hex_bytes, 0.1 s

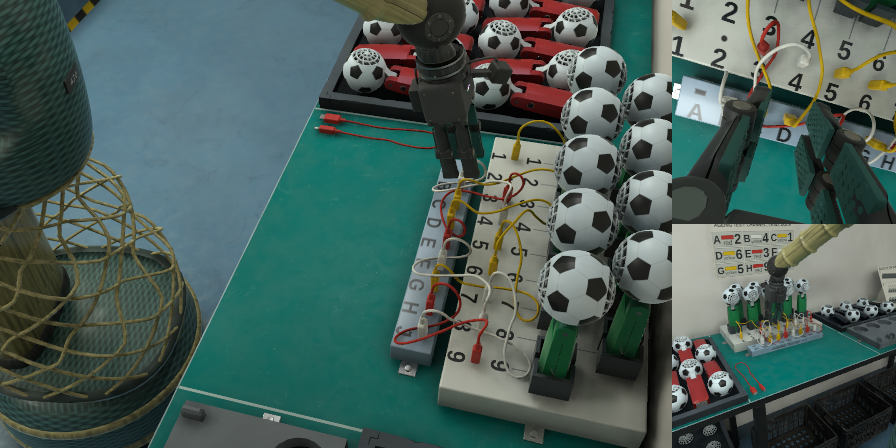R 145 734 819, 23 97 -7, -28 -1 -96, 32. Camera 889, -4 73 69, 100 5 0

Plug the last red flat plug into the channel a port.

74C7527D1800737803B6E
